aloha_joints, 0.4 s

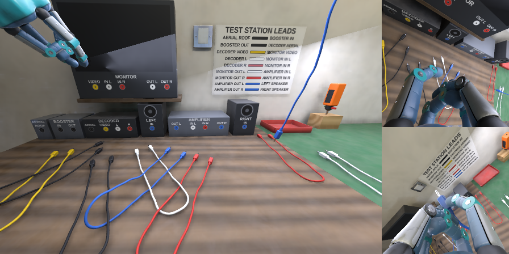R joints 127 75 -60 90 -94 95 43, 473 -300 1452, 84 0 -55, -55 -1 -84, 0, tips 0 16 98, 10 0 122, 0 -15 75, -10 0 121. L joints 75 81 -50 129 -104 70 50, 472 245 1099, 62 -22 -75, 70 -26 66, 0, tips 0 -16 97, 15 0 123, 0 16 74, -15 0 123. Torso joints 427. Base. Head 0 20. Camera 170 0 1060, 94 0 -35, 0 -100 0
[1.304, 1.418, -0.872, 2.257, -1.809, 1.225, 0.881, 0.00, 0.000, -0.016, 0.097, 0.015, 0.000, 0.123, 0.000, 0.016, 0.074, -0.015, 0.000, 0.123, 2.217, 1.313, -1.054, 1.563, -1.643, 1.665, 0.742, 0.00, 0.000, 0.016, 0.098, 0.010, 0.000, 0.122, 0.000, -0.015, 0.075, -0.010, 0.000, 0.121, 0.427, 0.000, 0.000, 0.000, 0.002, 0.352]

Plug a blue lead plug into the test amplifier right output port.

[1.304, 1.418, -0.872, 2.257, -1.809, 1.225, 0.881, 0.00, 0.000, -0.023, 0.085, 0.015, 0.000, 0.123, 0.000, 0.017, 0.079, -0.015, 0.000, 0.123, 2.217, 1.312, -1.055, 1.563, -1.643, 1.666, 0.742, 0.00, 0.000, 0.024, 0.085, -0.007, 0.000, 0.111, 0.000, -0.017, 0.080, 0.007, 0.000, 0.111, 0.427, 0.000, 0.000, 0.000, 0.001, 0.352]
